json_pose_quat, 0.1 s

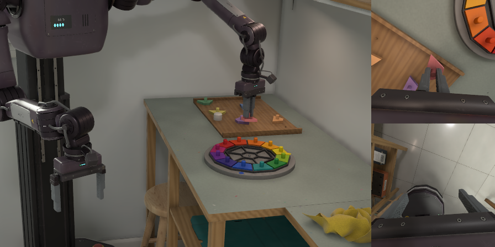R 480 -168 811, 0 0 -100, 0 -100 0, 110. L 307 590 859, 0 0 -100, 8 -100 0, 12. Base. Camera 1632 -748 1465, -74 59 -33, 61 79 3
{"right": {"position": [0.480, -0.168, 0.811], "rotation": [0.001, 1.000, 0.000, -0.001], "gripper": 0.110}, "left": {"position": [0.307, 0.590, 0.859], "rotation": [0.000, -0.999, -0.039, 0.000], "gripper": 0.012}, "base": [0.000, 0.000, 0.000]}

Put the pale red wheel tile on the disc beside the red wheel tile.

{"right": {"position": [0.481, -0.168, 0.810], "rotation": [0.001, 1.000, 0.000, 0.000]}, "left": {"position": [0.333, 0.559, 0.861], "rotation": [0.000, -0.977, -0.212, 0.001], "gripper": 0.000}}
